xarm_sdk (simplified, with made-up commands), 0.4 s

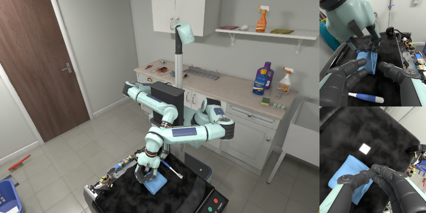R -617 -222 1033, -28 14 -95, -51 82 27, 0, tips 0 -6 177, 15 5 177, -15 8 180. L -500 -189 1076, -76 -18 -63, -17 98 -8, 30, tips 0 27 176, 15 -25 178, -15 -26 178. Camera -961 -733 1869, 59 60 -54, 69 -73 -6
right.set_servo_cartesian([-617.3, -222.3, 1032.6, 164.0, -8.8, -145.4])
right.set_gripper_position(0)
right.move_thumb(0.0, -6.5, 176.8)
right.move_index(15.2, 4.5, 177.1)
right.move_middle(-15.2, 7.7, 179.6)
left.set_servo_cartesian([-499.7, -189.2, 1076.0, -173.0, -50.9, -175.6])
left.set_gripper_position(168)
left.move_thumb(0.0, 27.3, 176.3)
left.move_index(15.2, -25.2, 178.1)
left.move_middle(-15.2, -25.6, 177.7)

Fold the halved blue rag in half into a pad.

right.set_servo_cartesian([-617.2, -222.1, 1032.8, 164.0, -8.8, -145.4])
right.move_thumb(0.0, 6.5, 170.6)
right.move_index(15.2, -2.1, 174.3)
right.move_middle(-15.2, -5.8, 173.7)
left.set_servo_cartesian([-519.5, -240.4, 1034.7, -173.2, -53.2, -176.6])
left.set_gripper_position(170)
left.move_thumb(0.0, 27.3, 177.1)
left.move_index(15.2, -25.2, 178.0)
left.move_middle(-15.2, -25.4, 177.7)
